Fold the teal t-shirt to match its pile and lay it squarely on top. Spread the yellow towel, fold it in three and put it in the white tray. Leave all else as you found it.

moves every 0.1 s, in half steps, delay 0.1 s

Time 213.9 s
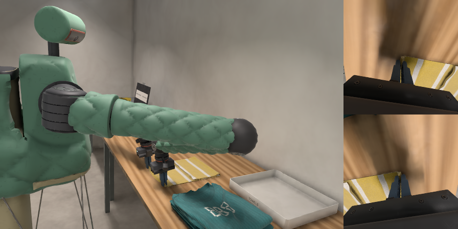C513 R499660544511599505411512456005e555560441 L475660592511599505589488543005e379598676

hold
hold
R502492498500500500508 L502492500500500500508
R506478499500500500490 L504480502498500502490
R510464503500500502500 L509466505
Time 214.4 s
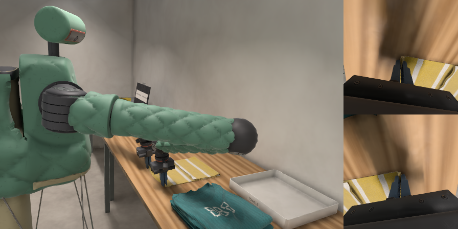C513 R499659544511599505411512456004e555559441 L476659592511599505589488543005e379598676

R515454504 L513454506498498502500
R521448508498500504500 L521448509498498504500
R528450511497500504500 L528448513499500506500
R536450516497500504500 L534450514499500506500
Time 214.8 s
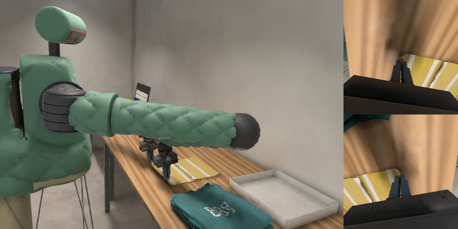C513 R503651545509599505411510456004e555554439 L479651594509600504589490544004e382595677

R540452517497500506500e502470496 L540452517499500506500
R542458517 L543458519499500506500
R545460519498500504500 L543460519497500504500
R545462519497500506500 L545462521497500506500
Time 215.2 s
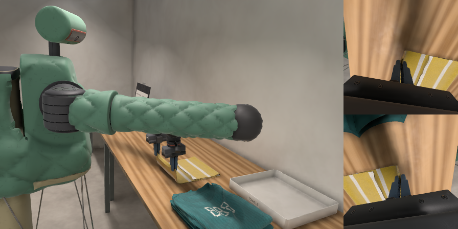C513 R511641550505600503410506456004e555546438 L487641598504600502590495544004e389591677

R545464519495500509500 L543466521497500508500
R549466522495500509500 L547466522497500508500
R551470522495500509500e500488516 L549468522495500509500
R551474522497500508500 L551474524495500509500
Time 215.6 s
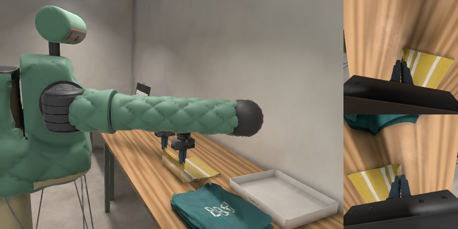C513 R522634555499600499410499456004e555543438 L498634603499600499590501544004e396589677

R551480522497500510500 L551480524497500508500
R551492522495500511500 L549490522497500510500
R551498522493500511500 L549496522495500513500
R549508522494500513500e501520538 L549508524494500515500
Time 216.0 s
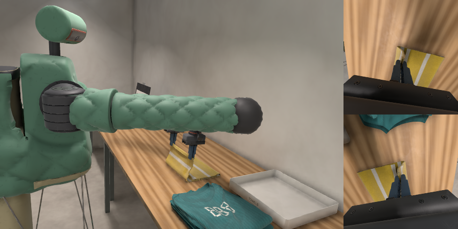C513 R532630559493600497411492456004e555542441 L508630608493600496589508544004e405588675

R549514522494502515500e499524544 L549514524494500515500
R549518520494500515500e499528542 L547518522494500513500
R549520520494500513500 L547520520494500513500e556500477
R547524520494500513500 L545524521494500515500e560474481
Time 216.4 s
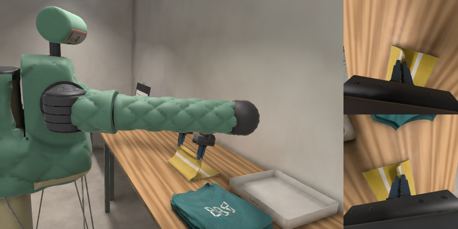C513 R544633566481598491412479457004e555546448 L520633615481598490588521543004e415590671

R543524519494500513500 L543522521495500513500e560474479
R540536515494500513500 L538532517495500513500e555500473
R540534517494500513500 L536534518495500513500
R538538517494500513500 L536538516494500513500
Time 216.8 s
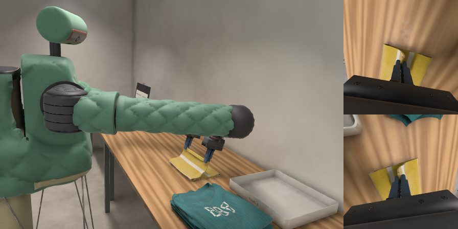C513 R555640571471595486415468458004e554551457 L530640620471595485585533542004e425586667

R536540514493500511500 L532540516494500515500e558502465
R530538512493500511500 L528538513495500513500e561488468
R525534509495500509500 L526532511497500508500e554496467
R517526506497500506500 L517526508499500506500
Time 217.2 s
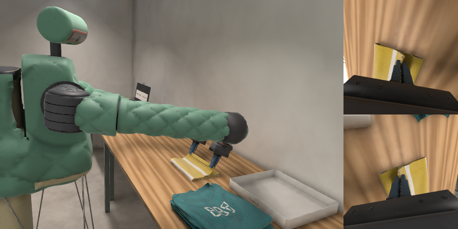C513 R563649575462590482419457460004e552560467 L538649623461590480581543540004e435585662

R511516505497500504500 L511518505499500506500
R504508500 L504508502
hold
R500498496
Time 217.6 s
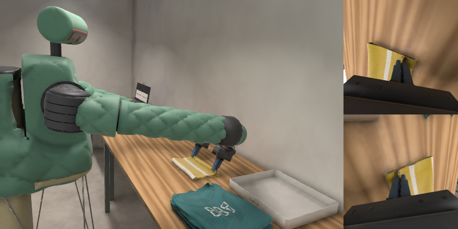C513 R566654576458588479420453461004e551564472 L541654625458588479579547539004e440586659

hold
R500498498500500500510 L498496498500500500510
R500496498500500500508 L500496498500500500508
R500494498500500500514 L500494500500500500514
